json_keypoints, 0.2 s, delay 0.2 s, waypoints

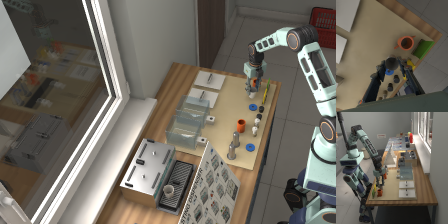R 424 -400 80, 0 1 -100, -70 -71 0, 40. Base. Camera 202 1060 1583, 30 -59 -75, -93 -36 -8
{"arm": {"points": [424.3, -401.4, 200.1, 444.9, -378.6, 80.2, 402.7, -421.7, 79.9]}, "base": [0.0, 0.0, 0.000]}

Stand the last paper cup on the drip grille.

{"arm": {"points": [437.8, -352.1, 240.1, 458.3, -330.7, 120.0, 416.5, -373.3, 120.1]}, "base": [0.0, -0.2, 0.000]}
